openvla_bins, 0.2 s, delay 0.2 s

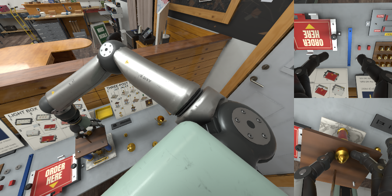R -352 210 597, 0 67 75, 67 -56 50, 29, tips 0 -25 145, 23 84 142, 0 22 147, -23 78 145. L -676 373 364, 0 66 75, -94 26 -22, 55, tips 0 37 144, 23 -102 129, 0 -36 147, -23 -103 129. Base. Camera 785, 0 -66 -75

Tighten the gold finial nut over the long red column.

127 128 128 129 81 73 62 128 128 128 128 135 123 128 128 128 128 134 124 128 128 128 128 128 128 113 128 128 128 128 128 128 128 128 128 128 128 128 128 128 128
